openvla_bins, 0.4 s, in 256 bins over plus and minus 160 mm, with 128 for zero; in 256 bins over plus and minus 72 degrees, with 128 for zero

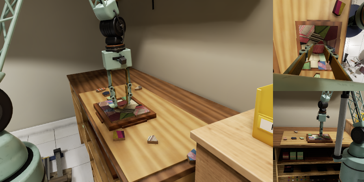R -72 42 931, 9 94 34, -95 18 -27, 50. Base. Camera 1230, -7 -94 -33

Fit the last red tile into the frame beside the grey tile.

120 133 128 128 133 130 58 128 128 128
